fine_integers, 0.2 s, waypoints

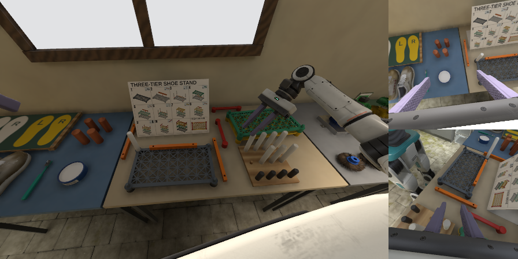R 453 -345 178, -11 64 -76, 98 17 0, 40. L 479 368 419, 41 -7 -91, -18 -98 0, 128. Base. Head -15 47. Camera 147 -21 584, 66 -18 -73, -26 -97 0
45324,-34548,17803,-16318,-19455,-5986,3957,47853,36796,41879,30204,-2684,6668,12800,0,0,0,-2601,8202

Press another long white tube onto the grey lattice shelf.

44547,-37206,16890,-15996,-19733,-5755,3957,47880,36797,41859,30200,-2622,6626,12800,1,1,-3,-2595,8198
